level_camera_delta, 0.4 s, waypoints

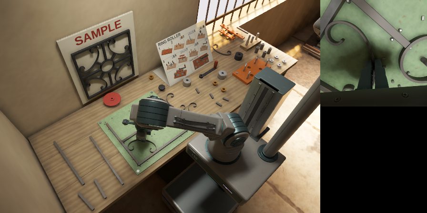R -88 1110 635, 0 100 0, 11 0 99, 4. Base. Camera 1134, 0 79 61, 100 0 0

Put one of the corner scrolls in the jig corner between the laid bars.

R500501500500501500515 B500500500
